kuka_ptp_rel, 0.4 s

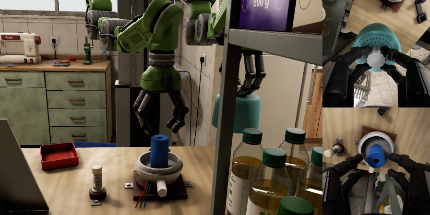R joints -21 30 40 37 130 135 47, 605 -2 162, 0 0 -100, -23 97 0, 48, tips 18 -32 146, 18 32 146, -18 32 146, -18 -32 146. L joints 0 14 70 35 105 165 131, 581 199 252, 0 0 -100, -90 -44 0, 18, tips 19 16 146, 18 -18 146, -18 -14 146, -18 13 145. Torso joints 829. Base. Camera 1284 -79 409, -95 11 -28, 11 99 2

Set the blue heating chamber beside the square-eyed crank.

R: PTP_REL {A1 -0.09, A2 -0.15, A3 -4.76, A4 1.76, A5 3.64, A6 -5.48, A7 3.74}
R: GRIP(48.3)
L: PTP_REL {A1 0.01, A2 -0.08, A3 0.10, A4 0.00, A5 -0.01, A6 0.02, A7 -0.02}
L: GRIP(3.1)
